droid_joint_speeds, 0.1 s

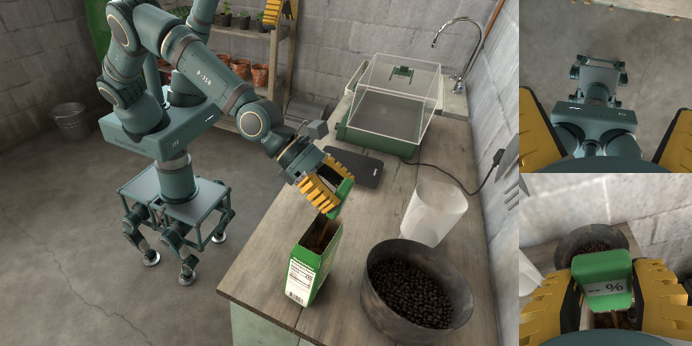R joints 5 39 -11 74 -32 0 18, 801 -374 279, 88 -12 -45, -14 -99 0, 42. L joints -35 26 -3 70 -16 95 33, 505 10 449, 0 0 -100, 0 -100 0, 87. Torso joints 116. Camera 835 -781 635, -33 70 -64, 89 45 3

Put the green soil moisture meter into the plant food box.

[-0.08, 0.23, -0.27, 0.10, 0.11, -0.29, 0.02, 0.63, 0.00, 0.00, 0.00, 0.00, 0.00, 0.00, 0.00, 0.00, 0.000]
